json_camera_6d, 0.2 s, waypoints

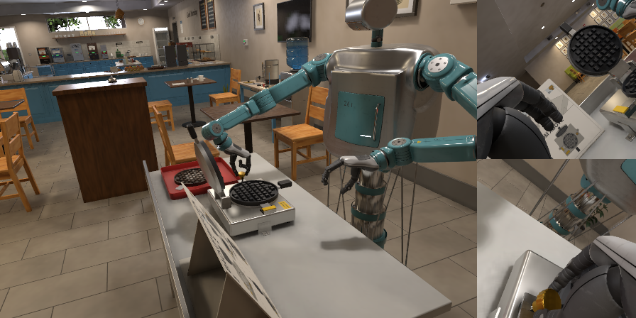R 14 58 1353, 6 93 35, 100 -8 3, 13, tips 17 27 125, 16 65 126, 7 45 63. L 304 83 1035, -52 82 26, 85 46 25, 58, tips 15 -10 124, 21 -83 125, 4 -83 126. Base. Camera 652, -6 -93 -35
{"right": {"position": [0.014, 0.058, 1.353], "rotation": [-0.055, -0.351, 0.935, 0.996, -0.079, 0.029], "gripper": 0.013, "thumb": [0.017, 0.027, 0.125], "index": [0.016, 0.065, 0.126], "middle": [0.007, 0.045, 0.063]}, "left": {"position": [0.304, 0.083, 1.035], "rotation": [-0.087, -0.348, 0.933, 0.850, 0.463, 0.252], "gripper": 0.058, "thumb": [0.015, -0.010, 0.124], "index": [0.021, -0.083, 0.125], "middle": [0.004, -0.083, 0.126]}, "base": [0.000, 0.000, 0.000]}

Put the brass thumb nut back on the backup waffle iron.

{"right": {"position": [0.016, 0.060, 1.355], "rotation": [-0.054, -0.351, 0.935, 0.997, -0.078, 0.028], "gripper": 0.000, "thumb": [0.018, 0.043, 0.120], "index": [0.017, 0.049, 0.120], "middle": [0.007, 0.045, 0.063]}, "left": {"position": [0.304, 0.083, 1.035], "rotation": [-0.087, -0.348, 0.933, 0.850, 0.462, 0.251], "gripper": 0.058, "thumb": [0.015, -0.010, 0.124], "index": [0.021, -0.083, 0.126], "middle": [0.004, -0.083, 0.126]}, "base": [0.000, 0.000, 0.000]}
